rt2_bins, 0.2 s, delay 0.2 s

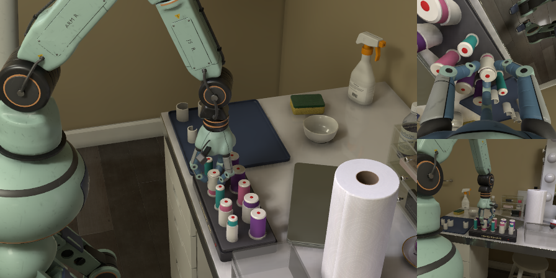R 372 -104 89, -1 0 -100, -45 89 0, 28, tips 0 -21 146, 20 12 146, -19 11 146. Base. Camera 88 -1325 1101, 17 79 -58, 98 -22 0

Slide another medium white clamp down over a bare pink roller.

0 128 128 125 128 128 128 231 128 128 128 128 128 128 128 128 128 128 128 128
